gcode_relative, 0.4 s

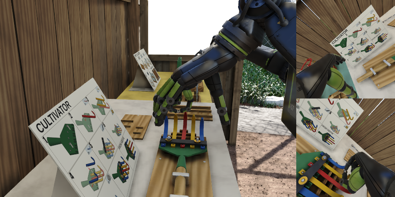R 453 -125 120, 0 0 -100, 100 9 0, 4, tips 18 32 106, 19 56 108, 6 45 63, -10 42 56, -22 41 51. L 403 328 272, 0 0 -100, -100 0 0, 96, tips 15 12 123, 21 -106 124, 4 -106 125, -13 -107 122, -28 -104 102. Base. Camera 406 814 451, 16 -95 -28, -99 -16 -1

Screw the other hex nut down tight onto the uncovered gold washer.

T1 G91 G1 X-51.6 Y67.3 Z-6.7 A-0.1 B-0.1 C-3.2 S0.0
T2 G91 G1 X0.0 Y0.4 Z-0.1
